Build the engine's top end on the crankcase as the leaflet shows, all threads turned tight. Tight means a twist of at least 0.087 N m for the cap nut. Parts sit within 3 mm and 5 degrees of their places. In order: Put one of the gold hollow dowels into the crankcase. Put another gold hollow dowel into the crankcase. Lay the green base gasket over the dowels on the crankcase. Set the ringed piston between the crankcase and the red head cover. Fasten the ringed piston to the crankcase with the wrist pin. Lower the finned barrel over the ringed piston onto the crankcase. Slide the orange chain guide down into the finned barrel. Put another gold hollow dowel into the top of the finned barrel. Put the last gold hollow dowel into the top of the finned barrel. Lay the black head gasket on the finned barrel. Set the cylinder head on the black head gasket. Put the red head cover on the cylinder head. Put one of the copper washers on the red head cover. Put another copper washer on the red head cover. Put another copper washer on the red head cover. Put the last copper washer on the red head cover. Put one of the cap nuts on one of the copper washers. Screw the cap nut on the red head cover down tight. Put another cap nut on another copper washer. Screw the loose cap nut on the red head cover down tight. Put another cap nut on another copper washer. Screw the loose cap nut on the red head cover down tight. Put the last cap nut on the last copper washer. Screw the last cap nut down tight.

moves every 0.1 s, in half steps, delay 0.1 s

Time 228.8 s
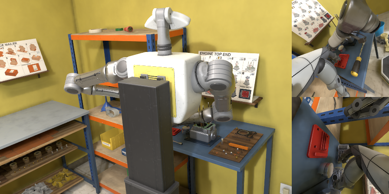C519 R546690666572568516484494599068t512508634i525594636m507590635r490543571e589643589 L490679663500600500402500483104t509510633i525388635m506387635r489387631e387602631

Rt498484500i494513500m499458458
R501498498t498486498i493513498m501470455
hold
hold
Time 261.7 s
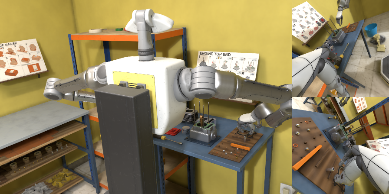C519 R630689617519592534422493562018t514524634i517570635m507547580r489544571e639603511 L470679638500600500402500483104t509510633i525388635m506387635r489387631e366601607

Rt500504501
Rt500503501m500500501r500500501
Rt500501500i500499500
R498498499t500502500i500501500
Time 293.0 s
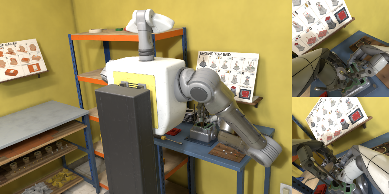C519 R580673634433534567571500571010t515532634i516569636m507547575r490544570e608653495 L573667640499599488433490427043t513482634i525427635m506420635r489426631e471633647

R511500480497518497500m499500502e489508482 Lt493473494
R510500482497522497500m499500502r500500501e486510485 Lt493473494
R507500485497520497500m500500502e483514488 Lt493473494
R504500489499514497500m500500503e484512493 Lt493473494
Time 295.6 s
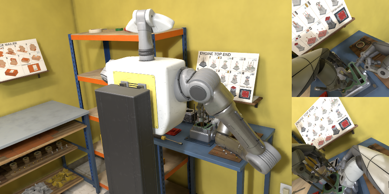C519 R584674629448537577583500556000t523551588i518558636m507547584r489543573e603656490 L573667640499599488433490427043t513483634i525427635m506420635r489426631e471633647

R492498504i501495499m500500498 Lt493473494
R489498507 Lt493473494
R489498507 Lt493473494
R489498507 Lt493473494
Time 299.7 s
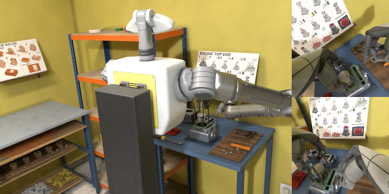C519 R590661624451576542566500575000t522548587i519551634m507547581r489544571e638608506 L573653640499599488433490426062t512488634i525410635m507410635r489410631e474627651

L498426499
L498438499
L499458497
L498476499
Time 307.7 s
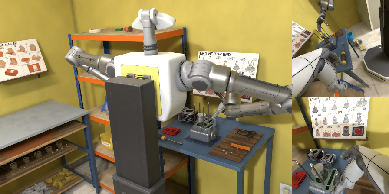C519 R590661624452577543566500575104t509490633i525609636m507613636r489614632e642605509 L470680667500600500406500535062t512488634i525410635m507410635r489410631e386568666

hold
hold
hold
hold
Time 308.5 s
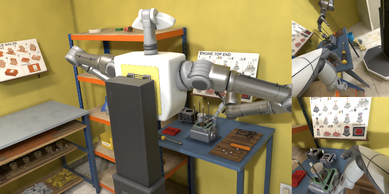C519 R591662624454580539562498578104t509490633i525609636m507613636r489614632e643603511 L470680668500600500406500535062t512488634i525410635m507410635r489410631e386568667

R527512509486468466500e514470534
R533512509485462462500e517458539
R537508510485456462500e515454543
R541502509485454462500e514450540
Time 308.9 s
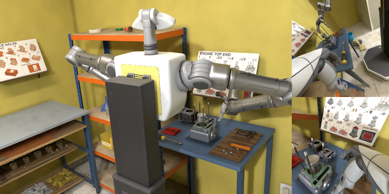C519 R598666626468593519538494592104t509490633i525609636m507613636r489614632e646595519 L470680668500600500406500535062t512488634i525410635m507410635r489410631e386568667

R544496508487456462500e510452539
R542492507488460465500e509452537
R535490507490464472500e507458530
R528488505492472479500e505466525
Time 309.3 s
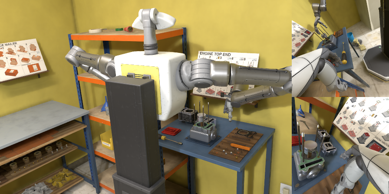C519 R608666628491600503506497600104t509490633i525609636m507613636r489614632e648585526 L470680668500600500406500535062t512488634i525410635m507410635r489410631e386568667

R520490502497480484500
R510494501499490491500
hold
hold
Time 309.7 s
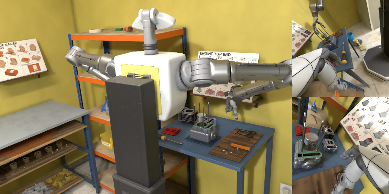C519 R612664629500600500493500600104t509490633i525609636m507613636r489614632e649581528 L470680668500600500406500535062t512488634i525410635m507410635r489410631e386568667

R489502513500504500500
R477506532500510500500
R464510553500516500500
R452514571500520500500
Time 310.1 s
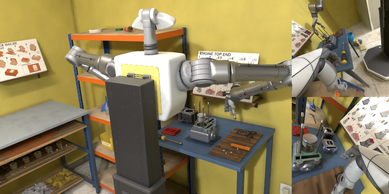C519 R609666634500600500498500600104t509490633i525609636m507613636r489614632e648587536 L470679668500600500406500535062t512488634i525410635m507410635r489410631e386568667

R445516579500522500500
R442516582503522499500e473554603
R442514582503522499500
R442514582503524499500
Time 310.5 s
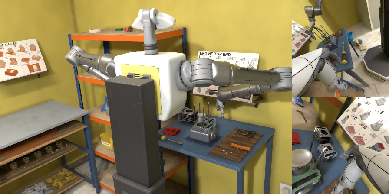C519 R597669652500600499514501599104t509490633i525609636m507613636r489614632e643599558 L470680668500600500406500535062t512488634i525410635m507410635r489410631e386568667

R442516582501524498500
R444516583501522498500e442540601
R444516583503522499500e437532595
R444516583503524499500e428532592
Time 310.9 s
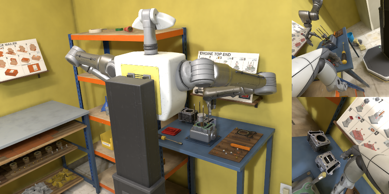C519 R585673670500600499531501595104t509490633i525609636m507613636r489614632e630607579 L470680668500600500406500535062t512488634i525410635m507410635r489410631e386568667

R444514583503524499500e420530590
R444514583503524499500e416526584
R444514583503524499500e408522582
R444514581503522499500e401518577
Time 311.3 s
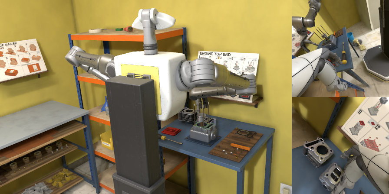C519 R574677687500600499546501589104t509490633i525609636m507613636r489614632e617612594 L470680668500600500406500535062t512488634i525410635m507410635r489410631e386568667

R445514577503522499500e395516569
R452512571503520499500e398508561
R464508551504516499500e421502544
R480504529504510499500
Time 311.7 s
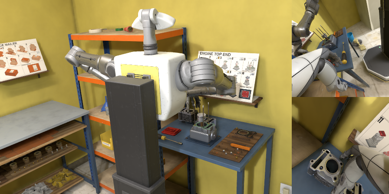C519 R561681706499600498561502579104t509490633i525609636m507613636r489614632e592615611 L470680668500600500406500535062t512488634i525410635m507410635r489410631e386568667

R491500514
R496498505
hold
hold
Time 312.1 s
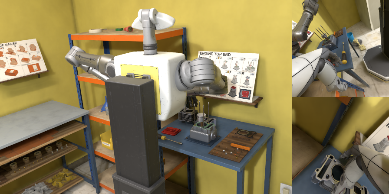C519 R559681709499600500564501577104t509490633i525609636m507613636r489614632e589615613 L470679668500600500406500535062t512488634i525410635m507410635r489410631e386568667

hold
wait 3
R503498497
hold
R501496496
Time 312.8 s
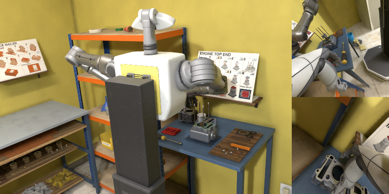C519 R559681709500600500563500577104t509490633i525609636m507613636r489614632e589615613 L470680668500600500406500535062t512488634i525410635m507410635r489410631e386568667

hold
R499500496
R500510494
R501518492
R501518492500498500500
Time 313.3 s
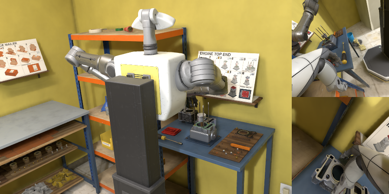C519 R559683709500600500563500577104t509490633i525609636m507613636r489614632e589616612 L470680668500600500406500535062t512488634i525410635m507410635r489410631e386568667

R502514494
R501512496
R499510497
R499504497
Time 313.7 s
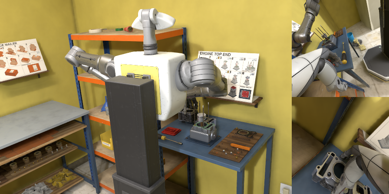C519 R560687708500600500563500578104t509490633i525610636m507613636r489614632e588618611 L470680668500600500406500535062t512488634i525410635m507410635r489410631e386568667

Ri500503499
Rt501505501m500498500r500498500
Rt501508501m500495500r500495500
R501498496
Rt500501500m500496499r500496500
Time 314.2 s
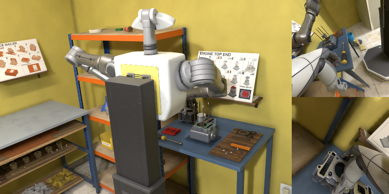C519 R559687708500600500563500578100t509494634i525611635m507610636r489610632e588618611 L470680668500600500406500535062t512488634i525410635m507410635r489410631e386568667

Rm500496500r500496500
Rm500495500r500496500
Rm500495500r500496500
Rt500509502i500497501m500499500r500498500
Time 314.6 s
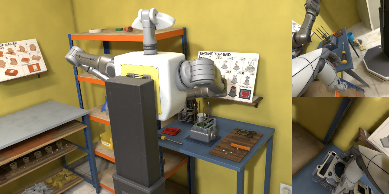C519 R560687708500600500563500578099t509493633i525611635m507605635r489605631e588618611 L470680668500600500406500535062t512488634i525410635m507410635r489410631e386568667

Rt501523502i500490502m500496500
Rt502536501i499483503m500492500r500496500
Rt501538500i499484503m500489500r500495501
Rt501537499i499484503m499487500r500494501
Rt501536499r500493501
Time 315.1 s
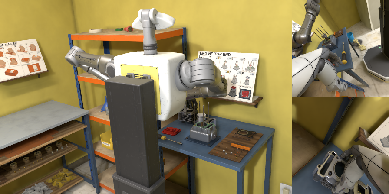C519 R559687708499600500563500578093t510497634i525608636m507606635r489606631e588618611 L470680668500600500406500535062t512488634i525410635m507410635r489410631e386568667

Rt501536499r500494501
Rt501536499
R501496498t501536499m500488500
R499486496t501536499
R495472490t501536500
R481462475t501536500
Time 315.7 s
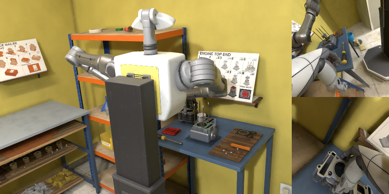C519 R559686708499600500563500578093t510497634i525608636m507606635r489606632e589618611 L470680669500600500406500535062t512488634i525410635m507410635r489410631e386568667

R469460460500498500500t500536499m500487500e518488497
R470456457500492500500t500536499e522486497
R478456463500484500500t500536499e527484494
R487460470498476499500t500536499e532480493
